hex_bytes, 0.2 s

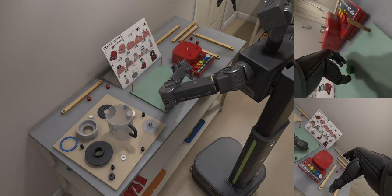R 443 765 1385, 0 100 0, -85 0 53, 81, tips 13 -10 103, 18 89 104, 3 90 105, -11 90 102, -24 88 86. L 160 1166 1251, -44 89 11, -29 -2 -96, 35, tips 13 -16 104, 20 -63 105, 5 -63 105, -8 -33 55, -18 -33 50. Base. Camera 2051, -1 74 67, 100 1 0

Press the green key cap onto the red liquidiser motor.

8008008008008008000008008008008008008008008008008008008008008008007F27FF7EB8328A183E90F800800800800800800800800800800800800800800800800800800
